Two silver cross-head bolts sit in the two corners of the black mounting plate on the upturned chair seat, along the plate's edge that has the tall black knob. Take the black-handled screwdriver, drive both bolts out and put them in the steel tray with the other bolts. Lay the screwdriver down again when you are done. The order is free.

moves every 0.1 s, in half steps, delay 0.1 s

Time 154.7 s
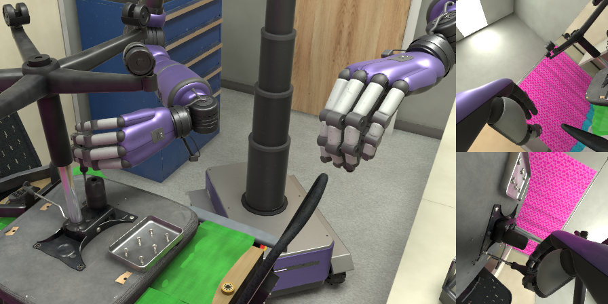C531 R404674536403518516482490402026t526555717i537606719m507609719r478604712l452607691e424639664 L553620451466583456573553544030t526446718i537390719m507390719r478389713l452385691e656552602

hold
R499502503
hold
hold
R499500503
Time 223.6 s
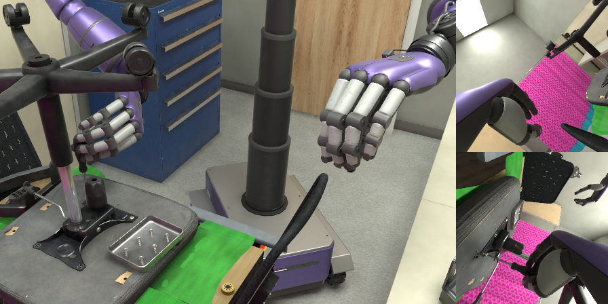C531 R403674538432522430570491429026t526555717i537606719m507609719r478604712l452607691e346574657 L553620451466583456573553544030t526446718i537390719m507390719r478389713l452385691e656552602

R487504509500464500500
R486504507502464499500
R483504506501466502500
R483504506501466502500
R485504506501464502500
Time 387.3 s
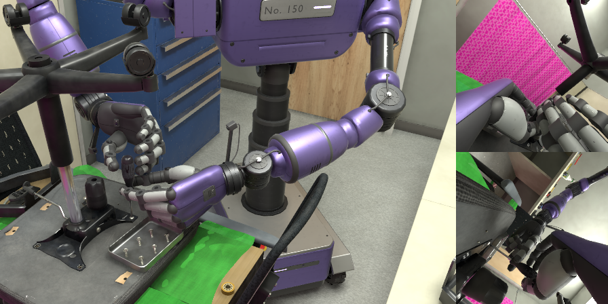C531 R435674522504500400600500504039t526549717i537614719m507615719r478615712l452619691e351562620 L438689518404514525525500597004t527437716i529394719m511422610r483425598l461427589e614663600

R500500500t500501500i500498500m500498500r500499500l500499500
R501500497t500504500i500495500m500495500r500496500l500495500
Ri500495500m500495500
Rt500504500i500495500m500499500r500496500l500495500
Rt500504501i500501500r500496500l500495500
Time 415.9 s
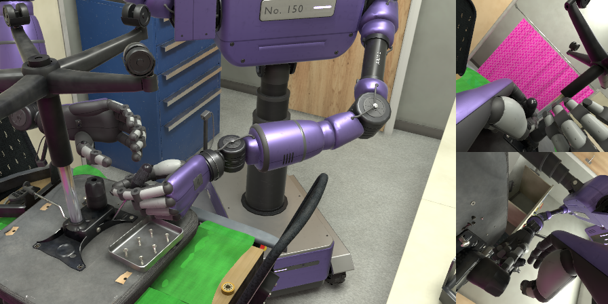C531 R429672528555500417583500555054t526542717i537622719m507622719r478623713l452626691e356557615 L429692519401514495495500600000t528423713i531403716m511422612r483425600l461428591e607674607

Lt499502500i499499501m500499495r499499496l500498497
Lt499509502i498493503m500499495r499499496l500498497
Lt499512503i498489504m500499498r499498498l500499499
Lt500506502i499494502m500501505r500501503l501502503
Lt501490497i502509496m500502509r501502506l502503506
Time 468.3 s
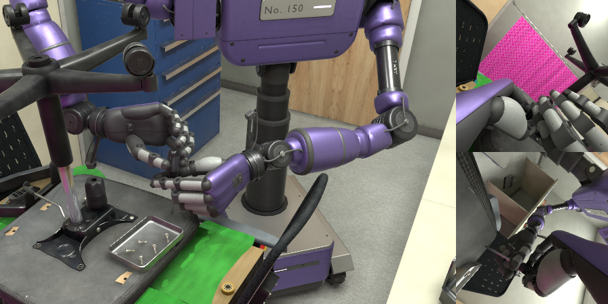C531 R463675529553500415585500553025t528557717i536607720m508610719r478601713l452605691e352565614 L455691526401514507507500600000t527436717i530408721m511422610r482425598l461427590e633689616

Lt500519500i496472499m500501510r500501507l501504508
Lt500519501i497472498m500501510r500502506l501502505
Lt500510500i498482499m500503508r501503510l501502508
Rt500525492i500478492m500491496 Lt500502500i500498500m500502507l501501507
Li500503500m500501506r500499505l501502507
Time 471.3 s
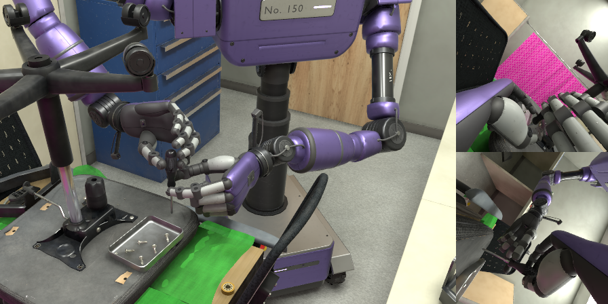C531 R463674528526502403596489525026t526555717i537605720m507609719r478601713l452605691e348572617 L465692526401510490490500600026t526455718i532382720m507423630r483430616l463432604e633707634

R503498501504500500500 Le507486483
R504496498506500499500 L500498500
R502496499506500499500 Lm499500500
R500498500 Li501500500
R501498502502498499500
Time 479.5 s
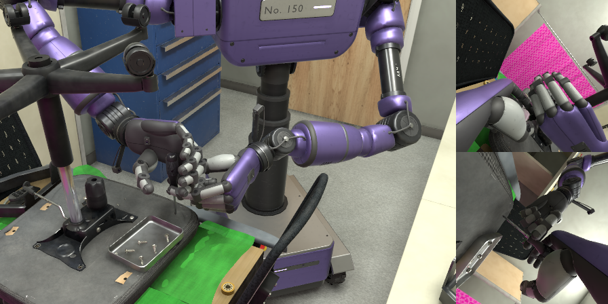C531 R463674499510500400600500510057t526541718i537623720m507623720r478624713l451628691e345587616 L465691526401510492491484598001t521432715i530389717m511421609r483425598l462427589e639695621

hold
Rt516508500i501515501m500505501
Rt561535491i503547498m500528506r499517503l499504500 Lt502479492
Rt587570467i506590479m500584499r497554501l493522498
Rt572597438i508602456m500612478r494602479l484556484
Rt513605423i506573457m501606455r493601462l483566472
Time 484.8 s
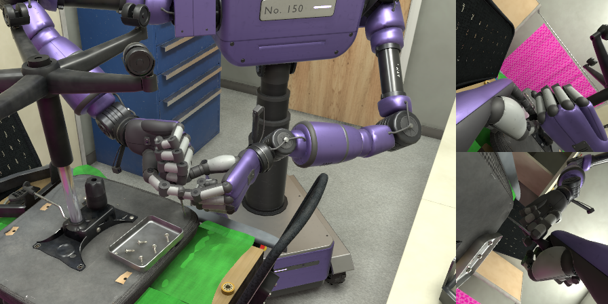C531 R463674499510500401599500510000t561614679i536574611m509571612r483566602l462565596e345587616 L465692526401510492491485598000t522433717i528396716m511421609r482425598l461427589e639695622

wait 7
Rm500499500
hold
hold
hold
hold
Ri501500500m499501499
hold
hold
Lt506487497i502513496l501500500
Lt501498499i500502499l500500501
Rm501501500 Lt500501500i500499500l500500501
Ri499500500 Lt500502500i500497500l501500500
Lt501503500i500497500l501500500
Lt501509500i499492501m500501503r500501502l501501502
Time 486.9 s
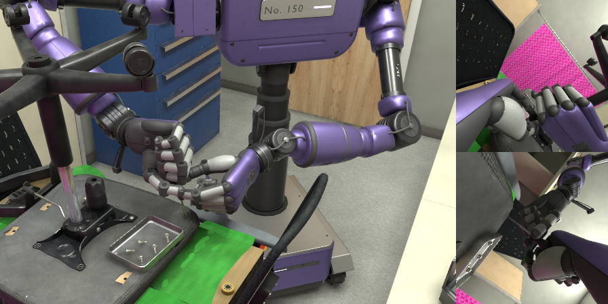C531 R463674499510500400600500510000t562614679i536573611m510571612r483566602l462565596e345587616 L465692526401510492490484598002t521436717i528394716m511421609r482425598l461427589e639695622

Lt503519500i498485503r500500506
Lt503516501i498486503m500502512r500502506l501502505
Lt503509500i499492502m500501508r500503511l502503510
Lt502502500i500500501m500501512r500503509l501502507
Li500504500m500498507r500499506l500499505
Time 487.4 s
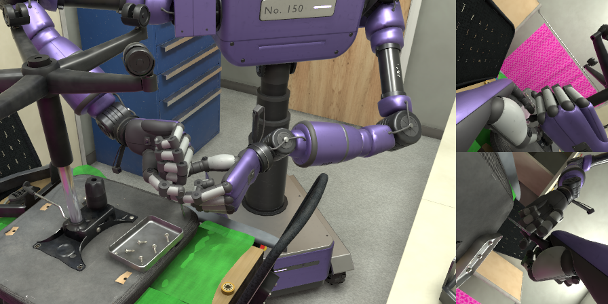C531 R463674499510500400600500510000t561614679i536573611m510571612r483566602l462565596e345587616 L465692526401510492490484598027t525454717i526378719m511424619r482428608l462430598e639695622

Lm500498506r500500504l501500503
Ri501501499m500499500 Li500503500m500500504l501500503
Lm500500503
Lm499501503r500501502l501501502
Rm499500499 L504498503
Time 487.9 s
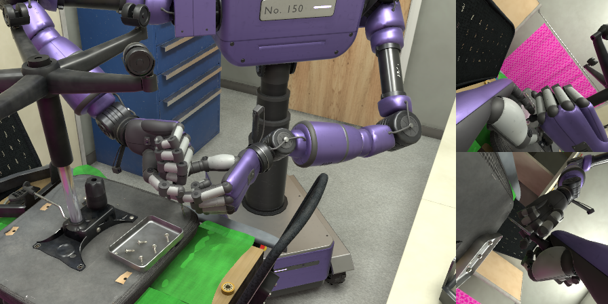C531 R463674499510500400600500510000t561614679i536573611m510570612r483566602l462565596e345587616 L465692526401510492490484598026t526454717i527381719m511423628r482429614l462430603e639695622

L515494503
L531490504m500500501
L544488506e550484492
L545488503497500499500e551478489
L533492494494502494500i500501500m499500501e536474483
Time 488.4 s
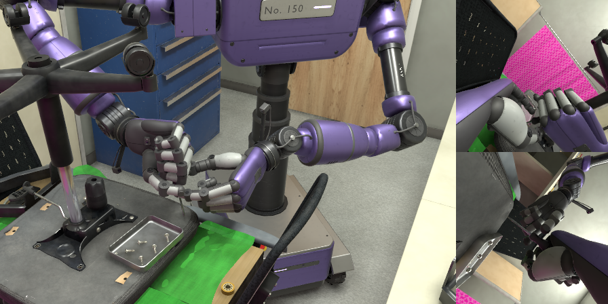C531 R463674499510500401599500510000t561614679i536573611m509570611r483566602l462565596e345587616 L473690526401511491489484598025t526454717i527381719m511424629r482429615l463431604e648694622

Rm501501500 L520496482489502488500e523466474
R499494503 L520500469483500482500e520452465
R499488503i500501500 L527500461481498476500i500501500e522446461
R499484503 L532498458480498475500e523444463
R499486503 L532500458480498475500i500501500m499499500e521444464
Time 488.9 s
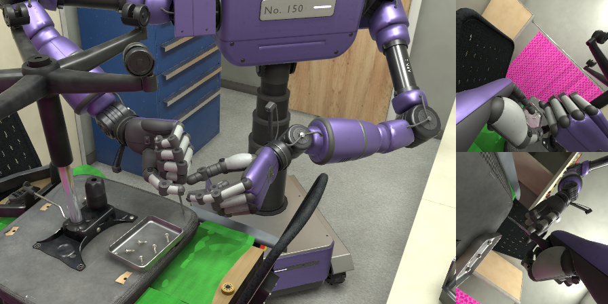C531 R463673499510500401599500510000t561614679i536573611m510571612r483566602l462565596e345585616 L481691518404524487487499599025t526454717i527382720m510424630r482429615l463431604e654684615

R498488501 L530500459480498475500i500501500
R499490503 L526500464482498475500i501501500
L520500474486498482500m499500500
L512500484492498489500
L506500494m498500500
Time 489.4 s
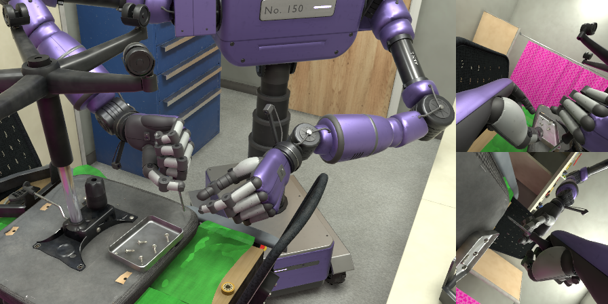C531 R463671499510500400600500510000t561614679i536574611m510571612r483566602l462565596e345584616 L488693508410540481487517598025t526454717i529382720m509424630r482429615l463431604e657674609

Li501500499
hold
Li501499500
Ri500500499 Lm499500500
R499500503m499500500 L499500503
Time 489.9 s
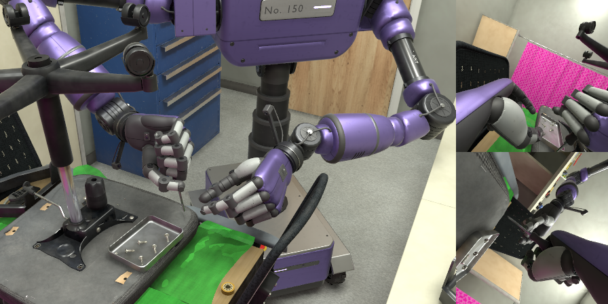C531 R463671499510500400600500510000t561614679i536574611m510571612r483566602l462565596e345584616 L489693508411541480487518597025t526454717i531382719m508424630r482429615l463431604e657674609

Re494530494 Le495494503
Lm499500500
Re491532496 Le492490506
R499502503e491534496 L499504503499500498500i501500500m498500500e490488510
Re492532498 L498498501e487488514
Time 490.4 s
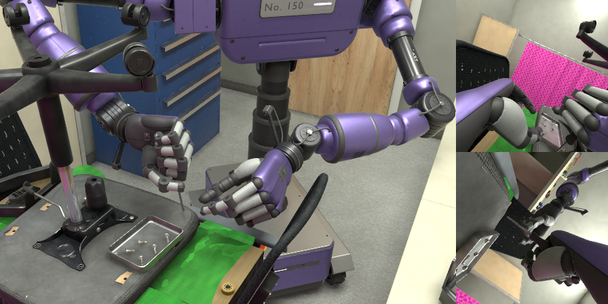C531 R463671499510499400600500510000t561614679i536573611m509570612r483566602l462565596e344585616 L489693507411541480487519597025t526454717i532382720m507424630r482429615l463431604e656672611

Rm501500500e492532498 Le487486514
Re493532499 Lm499500500e488488516
Ri500501500e494532501 Lm499500500e487486518
R498500505e494530501 Li500500499m498500500e484484517
Re496528500 Li501500500e484484520
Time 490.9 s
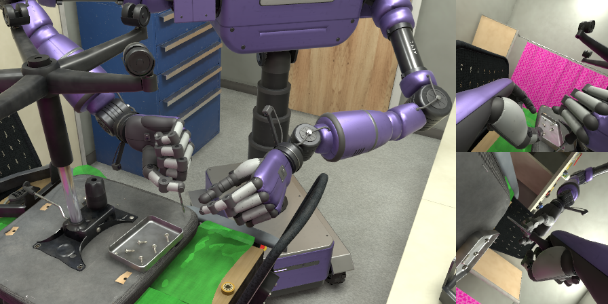C531 R463671499510499400600500510000t561614679i536573611m510570612r483566602l462565596e343587616 L488693507411541480487519597025t526454717i533382719m505424630r482429615l463431604e654668615

Re496528502 Le481484519
Re497528504 Lm498500501e482484521
Re499526503 Le479482520
Re501524502 Le479482520
Re502524504 Le477484521
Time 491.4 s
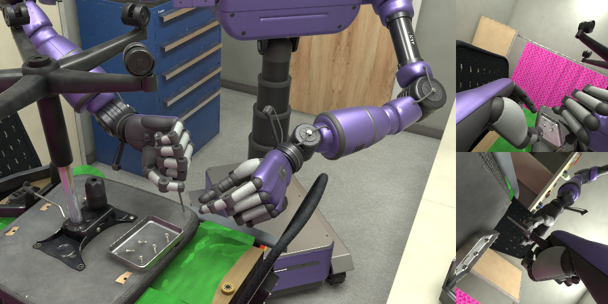C531 R463671499510499400600500510000t561614679i536573611m510570612r483566602l462565596e342588617 L488693507411541481487519597025t526454717i536382720m503424630r482429615l463431604e650663621

Re502522504 Le476484519
Rm500501499e504520503 L499496503e476482519
Re505520502 Le475482520
R499496503e506518503 Le473482521
Re508518502 Le472482520
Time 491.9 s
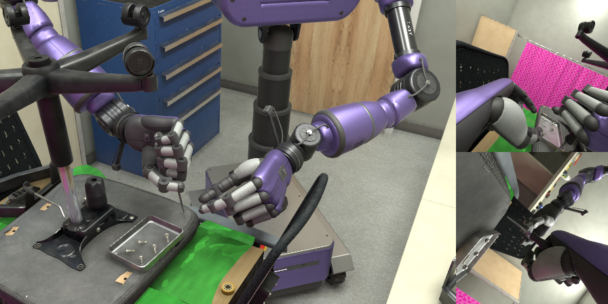C531 R463671499510499401600500510000t561614679i536573611m510571612r483566602l462565596e343588619 L488693507411541481488519597025t526454717i536382720m503424630r482429615l463431604e646659627

Re508516502 Le472482520
Re509516500 L502498504e473484517
R499498503503500501500i500500499m499500500e509516500 Le475486513
Re507516501 L499496503e478490510
Le480492504
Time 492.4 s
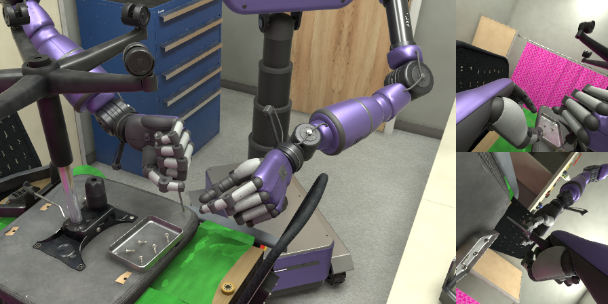C531 R463671499510500400600500510000t561614679i536573611m509571612r483566602l462565596e344588620 L489693507411541480487519597025t526454717i536382720m503424630r482429615l463431604e642655631

R499494503
hold
hold
Rm501499500
Ri501501499
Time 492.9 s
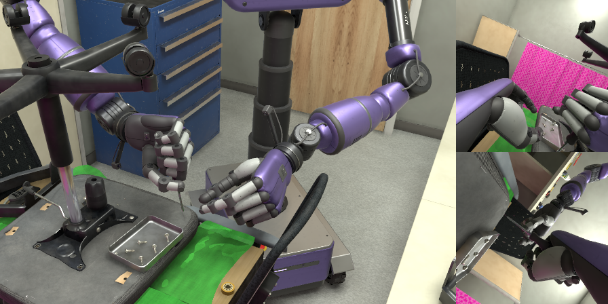C531 R463671499510500400600500510000t561614679i536573611m509570612r483566602l462565596e344587620 L489693508411541480487519597025t526454717i536382720m503424630r482429615l463431604e641655632

hold
hold
hold
Ri500501500m500501500
hold
R496498502500502500500
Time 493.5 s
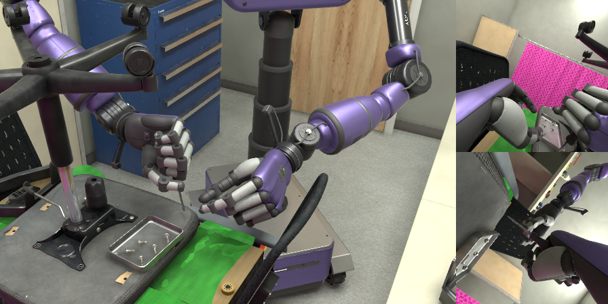C531 R463671499510500401599500510000t561614679i536574611m510570612r483566602l462565596e344587620 L488693508411541480487519597025t526454717i536382720m503424630r482429615l463431604e641655632

R489496501503506501500
R479492500503510501500
R470488500504514503500
R462488500505520504500
R452486499505526504500
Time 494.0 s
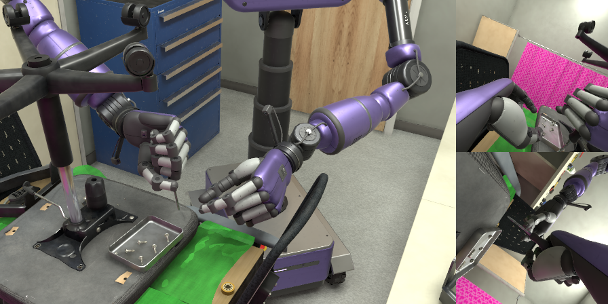C531 R456669498499503400600502499000t561614679i536574611m510570612r483566602l462565596e343583620 L488693507411541480487519597025t526454717i536382720m503424630r482429615l463431604e641655632

R445486500506528503500m500500499
R444488501507530505500
R444490501506530506500
R445496502506530506500
R442498501506530506500i500500499
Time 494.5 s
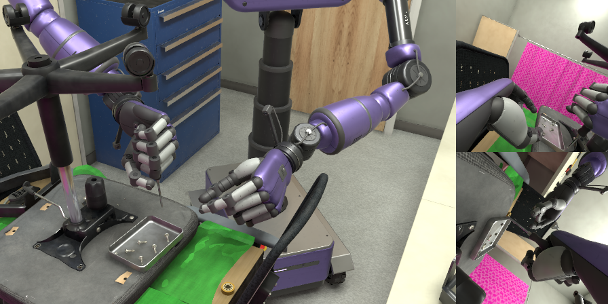C531 R439668497473508404596508474000t561614679i536574611m510570612r483566602l462565596e342577620 L488693508411541480487519597025t526454717i536382720m503424630r482429615l463431604e641655632

R445500502506530506500
R445502502505532504500m499500500
R446506504505532504500
R443508503506532506500
R445508502507530505500m500501500
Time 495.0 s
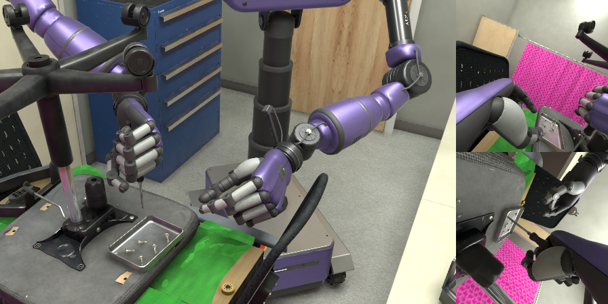C531 R423669498448511415585515450000t561614679i536573611m509570612r483566602l462565596e343581620 L488693508411541480487519597025t526454717i536382720m503424630r482429615l463431604e641655632

R456512503505526504500
R478516505
R494520506
R497514504
R499508503m501500500
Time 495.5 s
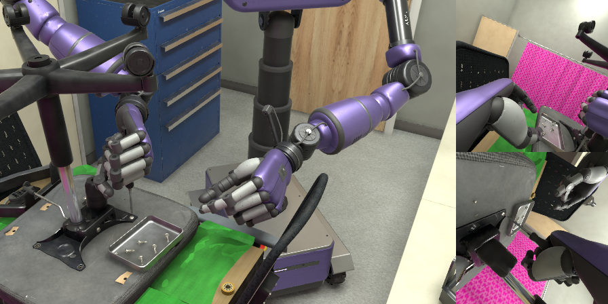C531 R416674499438512422579517441000t561614679i536573611m509571612r483566602l462565596e344587620 L488693508411541480487519597025t526454717i536382720m503424630r482429615l463431604e641655632

hold
R499500503
hold
Rm500500499
hold
Ri500501500
hold
R496500505
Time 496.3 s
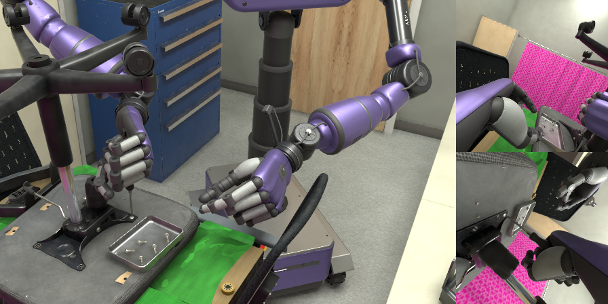C531 R417674499439512422579517441000t561614679i536573611m510570612r483566602l462565596e344588620 L488693508411541480487519597025t526454717i536382720m503424630r482429615l463431604e641655632

R494502506
R494502506
hold
R497500504i500501499
R499500503
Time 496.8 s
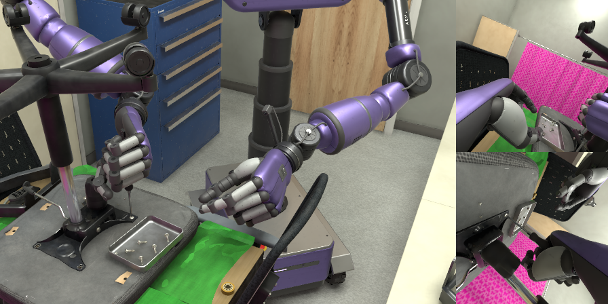C531 R416675499439512422579517441000t561614679i536573611m510570612r483566602l462565596e344587620 L488693508411541480487519597025t526454717i536382720m503424630r482429615l463431604e641655632

Rm499500500
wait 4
Ri500500499
hold
Rm501501500
hold
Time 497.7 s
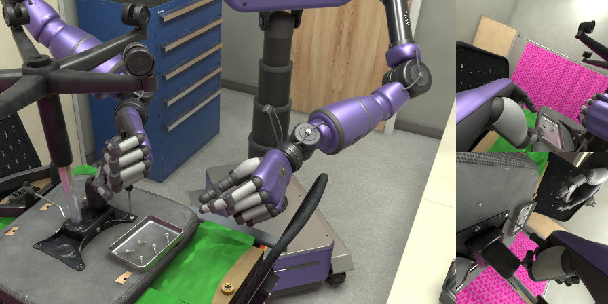C531 R416675499439512422579517441000t561614679i536573611m509570612r483566602l462565596e344588620 L488693508411541480487519597025t526454717i536382720m503424630r482429615l463431604e641655632

hold
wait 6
Ri501501499m500499500
hold
hold
hold
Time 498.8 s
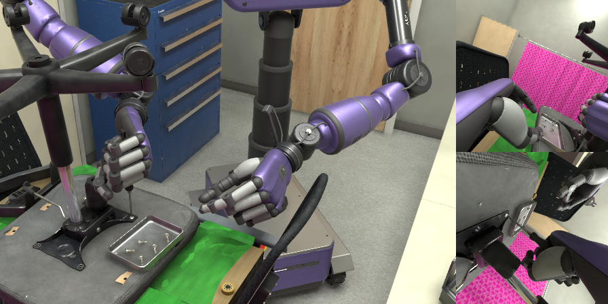C531 R416675499439512422579517441000t561614679i536573611m510570612r483566602l462565596e344588620 L488693508411541480487519597025t526454717i536382720m503424630r482429615l463431604e641655632

hold
hold
Rm499501500
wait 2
R497500504
R497502504
R497504504i499500500
R499504503m501500499
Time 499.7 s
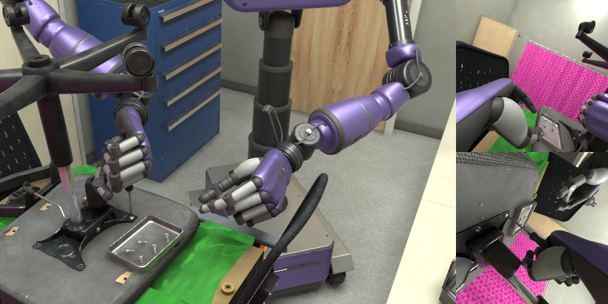C531 R416676499439512422579517441000t561614679i536574611m509571612r483566602l462565596e344588620 L488693508411541480487519597025t526454717i536382720m503424630r482429615l463431604e641655632

R499504503
R499504503
R497502504500500500500
Ri501501499
hold
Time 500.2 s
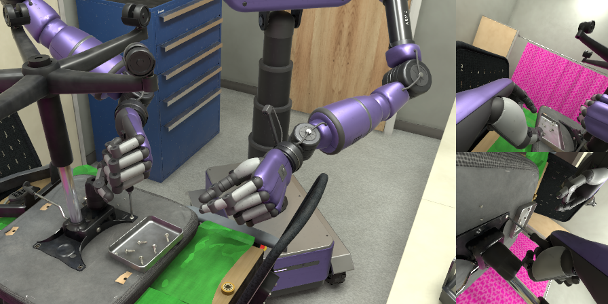C531 R416677499439513422579517441000t561614679i535573611m510570612r483566602l462565596e344588620 L488693508411541480487519597025t526454717i536382720m503424630r482429615l463431604e641655632

hold
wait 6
Rm499501500
hold
hold
hold
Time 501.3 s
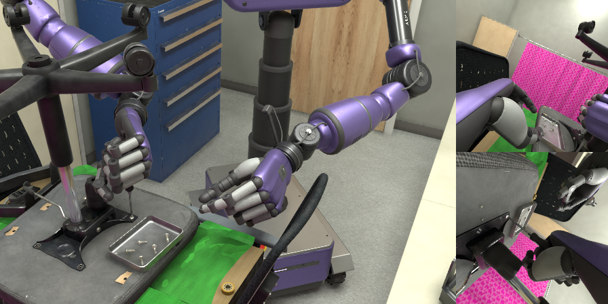C531 R416677499439513422579517441000t561614679i536573611m509571612r483566602l462565596e344588620 L488693508411541480487519597025t526454717i536382720m503424630r482429615l463431604e641655632

hold
hold
Rm501500500
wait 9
R496500502m499499500
R495500503
hold
Ri501500500
hold
Rm501501499
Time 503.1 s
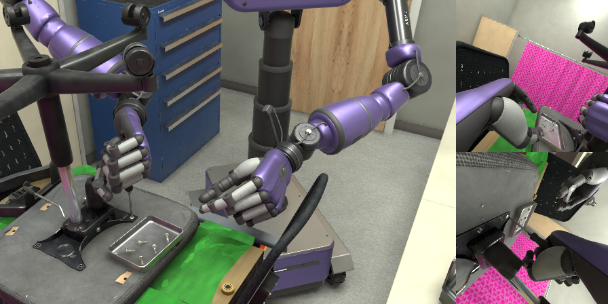C531 R415677499439514422579517441000t561614679i536573611m509570612r483566602l462565596e343587620 L488693508411541480487519597025t526454717i536382720m503424630r482429615l463431604e641655632

hold
hold
Ri500501499
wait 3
Ri499500500
hold
hold
